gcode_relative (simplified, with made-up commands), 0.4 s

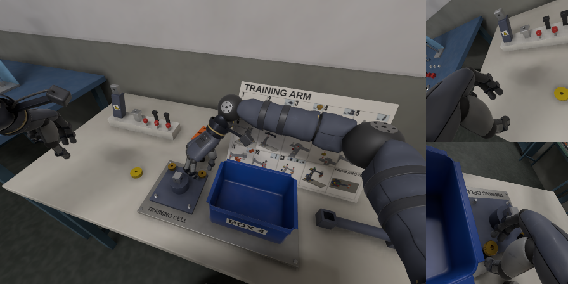R 478 49 55, 0 0 -100, -53 85 0, 36, tips 14 21 124, 24 72 126, 7 72 125, -10 40 66, -21 39 59. L 430 379 203, 0 0 -100, -91 -42 0, 38, tips 15 -20 124, 24 -73 125, 6 -73 125, -10 -40 66, -22 -39 60. Base. Head 2 44. Camera 132 3 523, 71 3 -70, 4 -100 0

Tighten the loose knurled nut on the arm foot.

T1 G91 G1 X-0.2 Y0.7 Z-2.2 A0.0 B-0.1 C44.4 S35.5
T2 G91 G1 X0.0 Y0.0 Z0.0 A0.0 B0.0 C0.0 S38.2
